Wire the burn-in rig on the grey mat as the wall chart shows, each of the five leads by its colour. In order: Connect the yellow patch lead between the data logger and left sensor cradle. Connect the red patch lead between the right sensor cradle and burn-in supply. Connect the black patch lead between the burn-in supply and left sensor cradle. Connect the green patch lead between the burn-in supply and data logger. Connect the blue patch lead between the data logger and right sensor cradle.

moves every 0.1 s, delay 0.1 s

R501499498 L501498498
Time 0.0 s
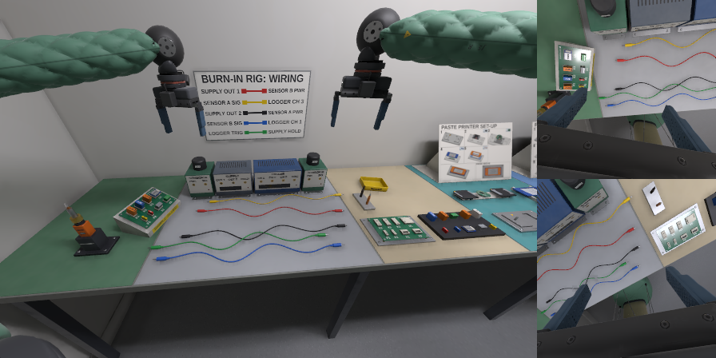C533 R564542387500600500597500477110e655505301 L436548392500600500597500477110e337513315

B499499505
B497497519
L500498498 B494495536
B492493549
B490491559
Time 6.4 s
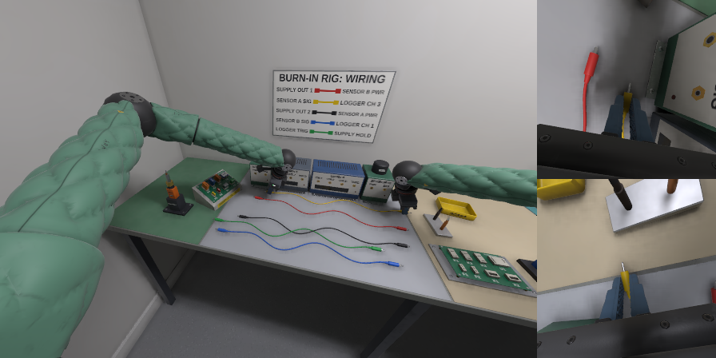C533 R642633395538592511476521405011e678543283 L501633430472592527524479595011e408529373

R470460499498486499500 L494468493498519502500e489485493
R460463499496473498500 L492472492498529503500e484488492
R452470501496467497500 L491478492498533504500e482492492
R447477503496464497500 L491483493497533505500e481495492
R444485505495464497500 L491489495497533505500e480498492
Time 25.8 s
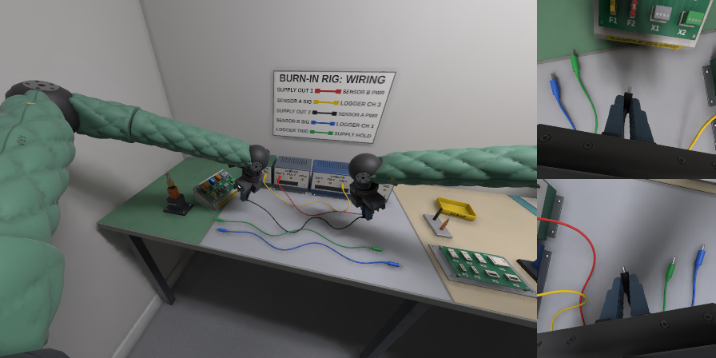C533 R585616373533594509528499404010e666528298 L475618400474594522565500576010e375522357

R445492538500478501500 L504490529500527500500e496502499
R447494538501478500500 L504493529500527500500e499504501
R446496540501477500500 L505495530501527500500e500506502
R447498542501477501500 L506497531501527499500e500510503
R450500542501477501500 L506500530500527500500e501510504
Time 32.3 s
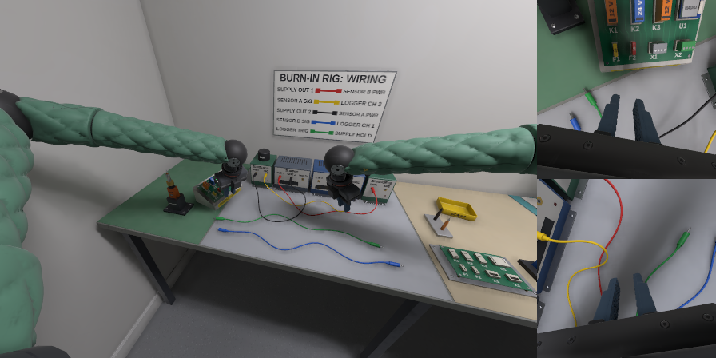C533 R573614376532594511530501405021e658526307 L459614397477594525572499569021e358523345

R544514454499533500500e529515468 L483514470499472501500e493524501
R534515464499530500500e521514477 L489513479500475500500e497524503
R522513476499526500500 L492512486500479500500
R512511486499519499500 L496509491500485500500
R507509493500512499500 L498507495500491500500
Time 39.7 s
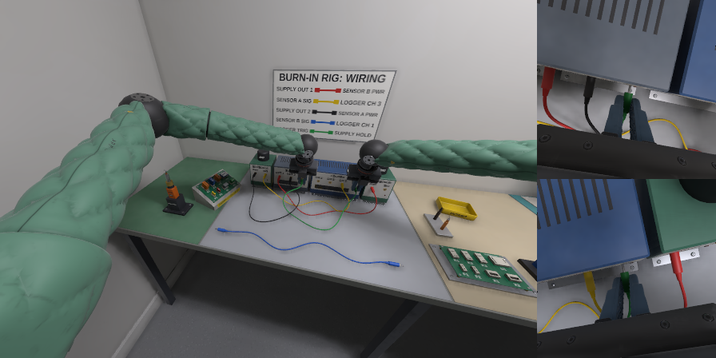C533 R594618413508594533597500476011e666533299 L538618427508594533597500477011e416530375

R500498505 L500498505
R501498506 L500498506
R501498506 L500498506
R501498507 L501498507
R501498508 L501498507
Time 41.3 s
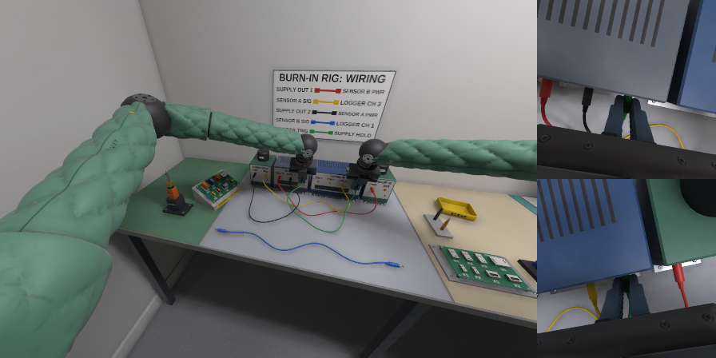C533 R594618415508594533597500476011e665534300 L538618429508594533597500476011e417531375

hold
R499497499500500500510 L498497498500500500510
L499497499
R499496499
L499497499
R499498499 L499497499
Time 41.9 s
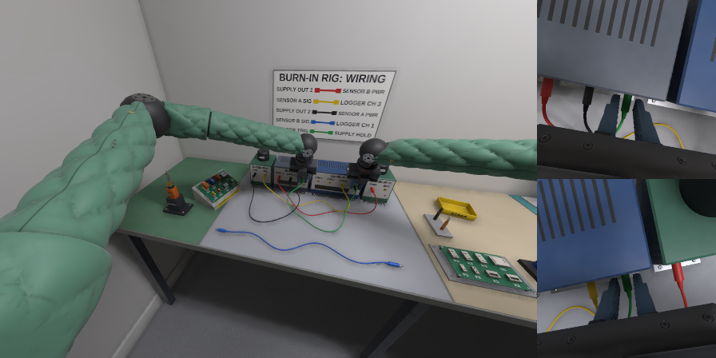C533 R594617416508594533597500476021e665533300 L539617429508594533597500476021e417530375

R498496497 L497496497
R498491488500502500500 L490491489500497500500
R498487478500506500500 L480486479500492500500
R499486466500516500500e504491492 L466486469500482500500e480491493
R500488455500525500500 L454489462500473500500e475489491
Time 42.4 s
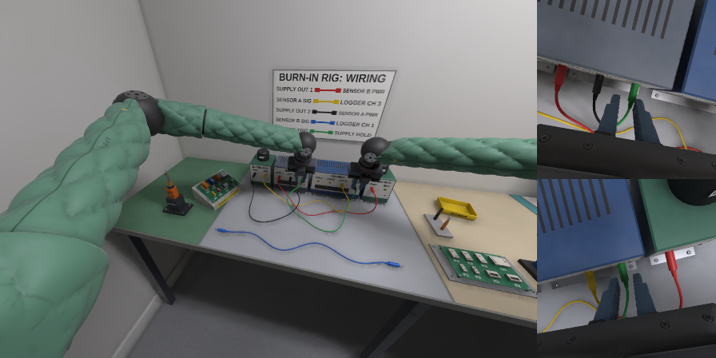C533 R594615410509594533596500472021e667532296 L534614424506594534598500482021e412528373

R501492448500529499500 L447493459500470500500e469491489
R502496445499528499500 L446497460499473500500e468497489
R502500442499528500500 L443501460499474500500e465500487
R503502442499527500500 L444502461499475500500e464502486
R503504440499528500500 L443504460499475501500e462504485
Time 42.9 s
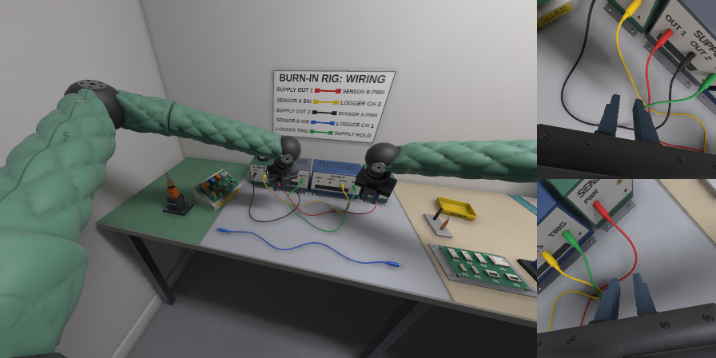C533 R595611383524594525571500430021e673526287 L507611403490594533595499532021e393522366

R503505440499528500500 L442505460499475501500e463508484
R503508442499528500500 L443506461500474500500e462510482
R504510445499529500500 L443509462500473500500e461511480
R503512452499530500500 L445512464499470501500e464514481
R503514459499529500500 L448514466499468501500e466515481
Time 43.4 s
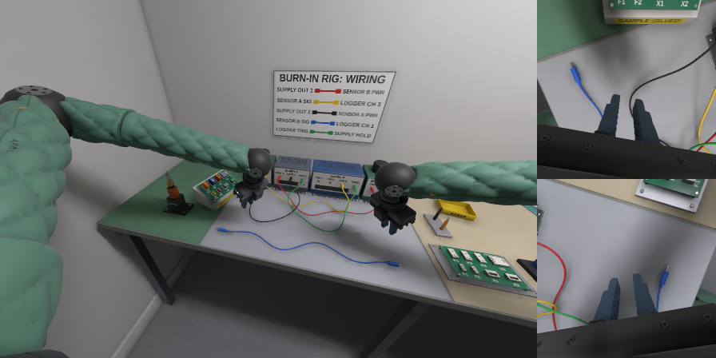C533 R598615352533594509525501403021e679529278 L477615382476594525569499572021e370525355

R502513470499526500500 L460515474499471500500
R501512480499522500500 L473514482499475500500
R501510489500515500500 L486511490499483501500
R501509494500509500500 L493509494499489501500
R500504497 L498504497500495500500
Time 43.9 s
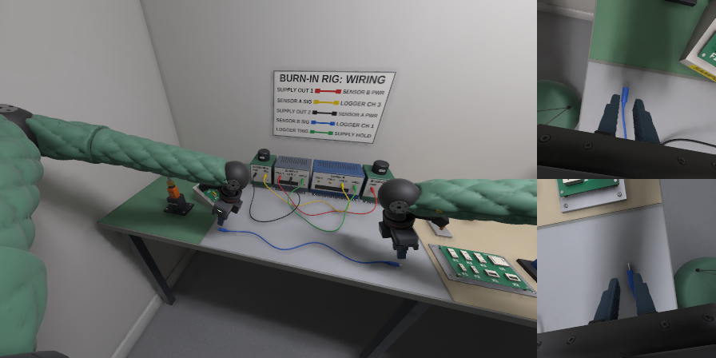C533 R599622338534594494481500402021e682534275 L458622370467594509527500596021e358532347

R499500498 L499500498
hold
hold
hold
hold
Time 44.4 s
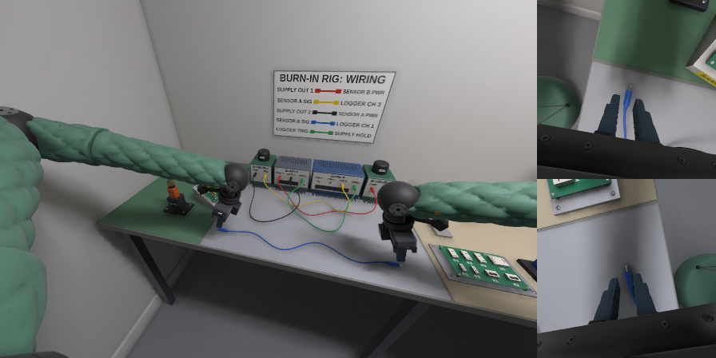C533 R599624337533594493478500402021e682534276 L457624370467594508523500597021e357533347

R501499499 L501499499
L502499499
hold
R500499499
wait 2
R498510499 L498509501
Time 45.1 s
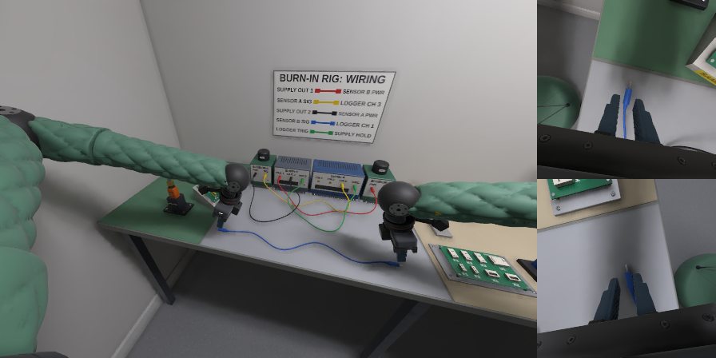C533 R599624337533594493478500402021e682535275 L458624370467594508523500597021e357533348

R497520499500501500500 L497519503500499500500e505507506
R498521499 L498521503
R499517499e497507509 L500516501
R500512498 L499511499
R500506498 L499506499
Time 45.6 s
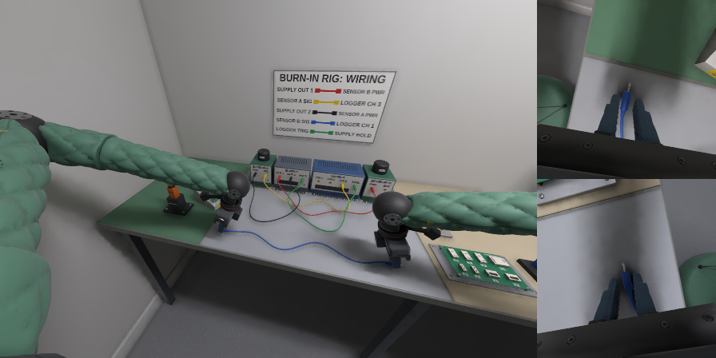C533 R598633337533594492478500403021e681538278 L457633371467594507522500598021e359536349

L500502499
hold
hold
R500500500500500500480 L500500499500500500479
hold
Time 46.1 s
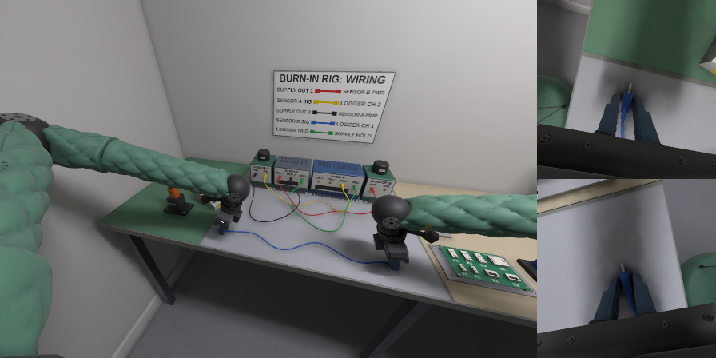C533 R599634337533594492478500403020e681539279 L457634371467594508522500598021e359537350

hold
hold
hold
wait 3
R501489502500498500500 L507485499
R502477505500496500500 L516471500500502500500
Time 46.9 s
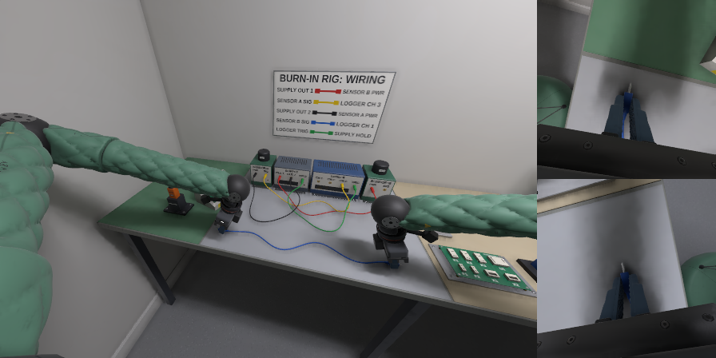C533 R599633338534594492479500402010e681538279 L458632371467594507522500598010e360536350

R505471511501487500500 L530465503500514500500e525480514
R509471517501478500500 L543467506500526500500e535477520
R512475523500475500500 L553472511500530500500e544481524
R513478529500474500500 L558478515500529500500e548485525
R514482533500474500500 L559485518500527500500e549489524
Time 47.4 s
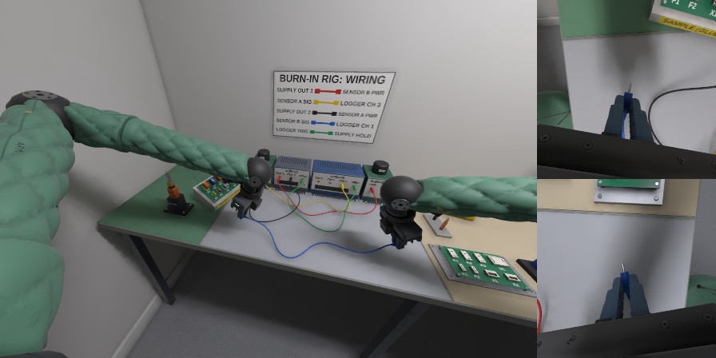C533 R603619349534594506517500401010e682532274 L482617376472594520561501579010e378525360

R516484537500474500500 L560488521501526499500e550491522
R517487539501474500500e500496499 L559491522501525499500e549496520
R517489541501473500500e499498501 L560493524500524499500e548500519
R516493541501474500500e499502504 L557496526500522499500e546504517
R516495543501474500500e498504507 L556498529501523499500e545507515
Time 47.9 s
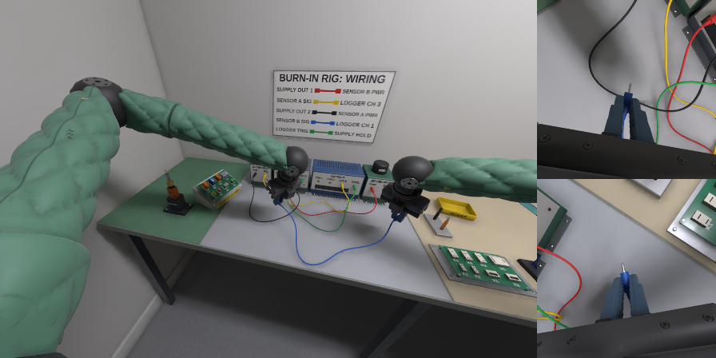C533 R612614369528594520558500419010e682530271 L512613388483594530588501547010e398521368

R515498543501473500500e497505509 L555500531501524499500e543508513
R514501540500474500500e497506510 L553501532500523499500
R513502538500474499500 L553502535500525499500
R511503536501474499500 L549505536501526499500
R508505530501478500500 L539506534501525499500
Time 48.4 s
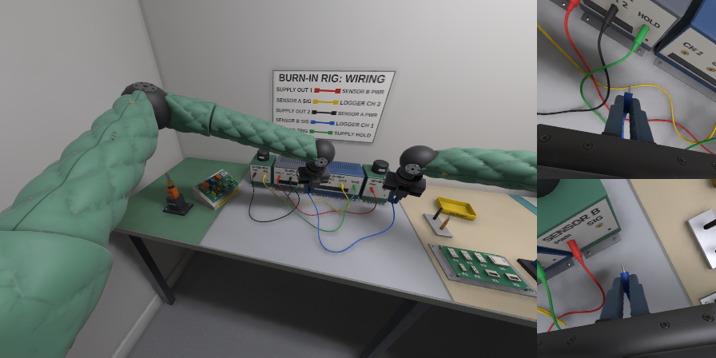C533 R620615393513594531592500461010e681532274 L545614408500594534600501498010e424526376

R506505525501483500500 L530506531501522499500e524519507
R503504519501491500500 L518505524501513499500e519515505
R502504513 L508505517e515513504
R501501506 L502502509e511510503
Le507507502
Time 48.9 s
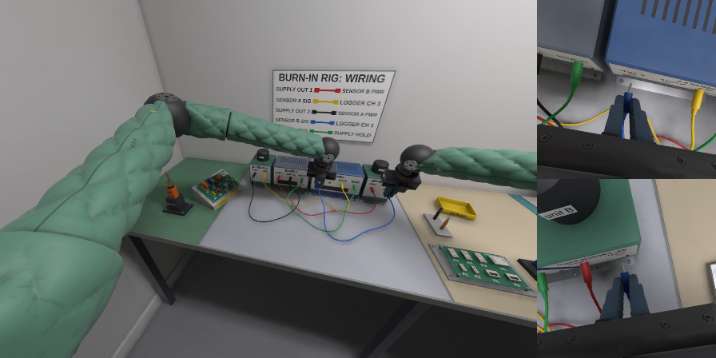C533 R623618403508594533597500476010e679535277 L555618419508594533597500476010e430531377

R499498499
L498499499
hold
hold
R498498499 L497499500
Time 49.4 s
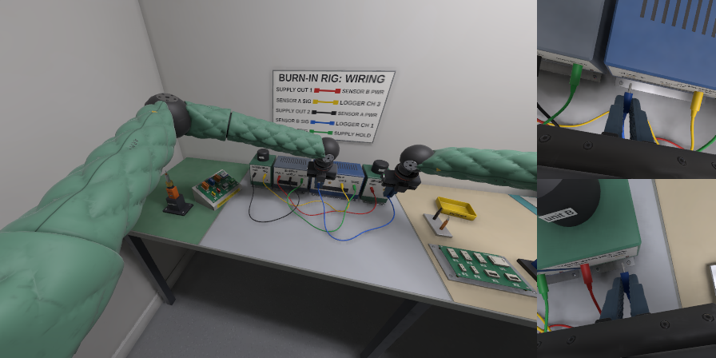C533 R623618403508594534597500476010e679535277 L555618420508594534597500477010e430531377

hold
hold
hold
hold
R499498501 L499499500
R499498503 L499499502
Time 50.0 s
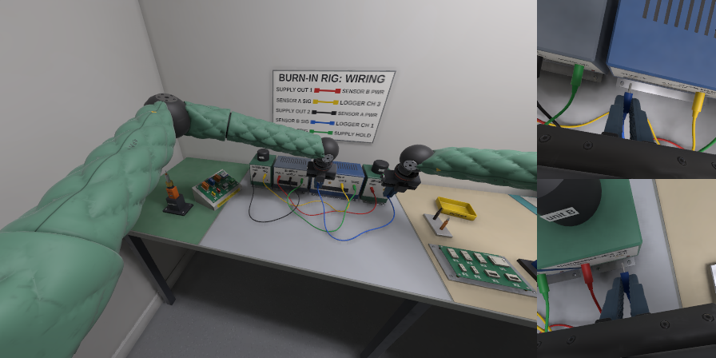C533 R623618403508594534597500476010e679535278 L555618420508594534597500477010e430531377

R499498504 L500498504
R500498504 L500498504
R500498504 L500499504
R500498504 L500498504
R500498504 L500498504
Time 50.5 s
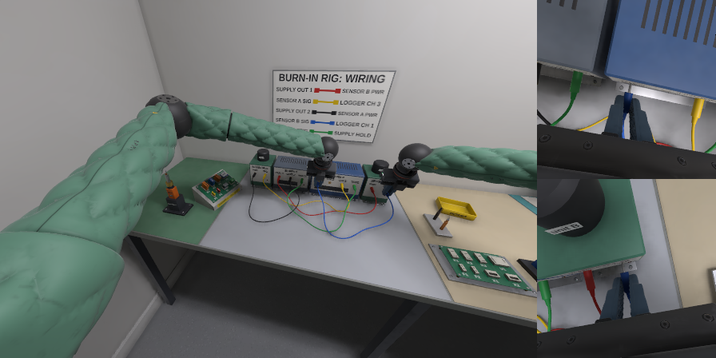C533 R623618406508594534597500476010e679535279 L555618422508594533597500477010e431531377

R500498504 L500498504500500500500
R500498504 L500498504
R501498505 L500498505
R501498506 L500498506
R501498506 L500498506
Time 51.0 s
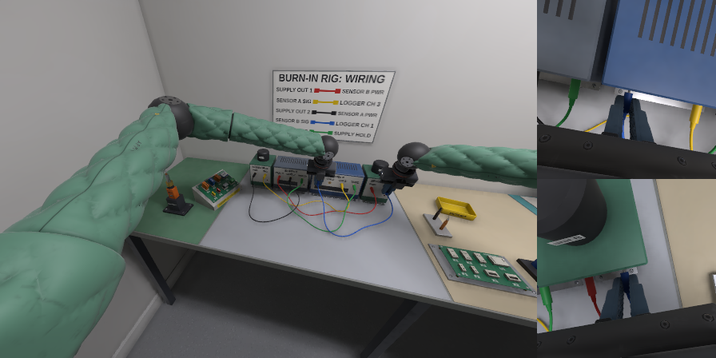C533 R624618408508594533597500476010e678535281 L556618424508594533597500476010e432532378

R501498508 L501498507
R502498509e494501511 L501498508
R501498509 L501498507
hold
R501498506
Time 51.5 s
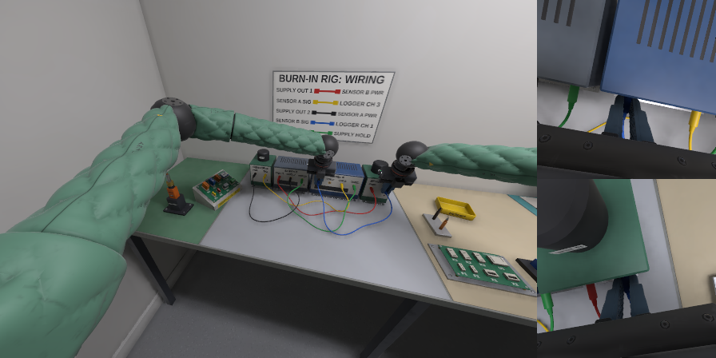C532 R624618410508595532597500476010e677535284 L556618426507595532597501477010e433533379

hold
hold
R499498501502500499500 L499498502e503500500
R498497497 L498498498e501500500
R498497496 L498498497e501500500
R498497497 Le504503501
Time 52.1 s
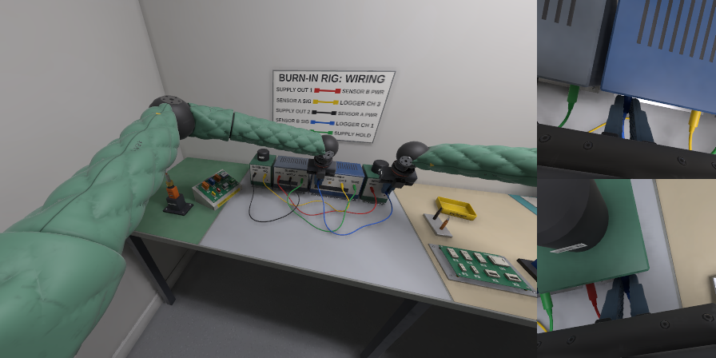C533 R624618409508594533597500476010e677534282 L556618425508594533597500477010e432532377

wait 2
L498497498
hold
L498497498
hold
R498497497500500500511 L498497498500500500511
R498497498
